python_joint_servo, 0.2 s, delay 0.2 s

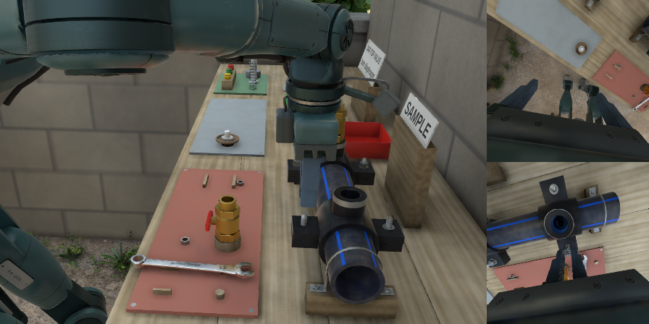R joints 108 53 -115 97 -81 78 -119, 481 -289 116, 1 0 -100, -35 -94 0, 14. L joints 109 49 -87 107 -73 103 -119, 415 205 263, 0 0 -100, 0 -100 0, 110. Torso joints 409. Base. Camera 237 -776 413, 27 86 -42, 95 -30 1
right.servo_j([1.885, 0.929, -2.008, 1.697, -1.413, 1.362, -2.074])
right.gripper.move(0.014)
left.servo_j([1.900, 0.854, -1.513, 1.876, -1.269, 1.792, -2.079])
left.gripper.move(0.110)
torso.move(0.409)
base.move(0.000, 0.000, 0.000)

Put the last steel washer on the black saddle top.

right.servo_j([1.877, 0.932, -2.012, 1.713, -1.423, 1.350, -2.060])
right.gripper.move(0.000)
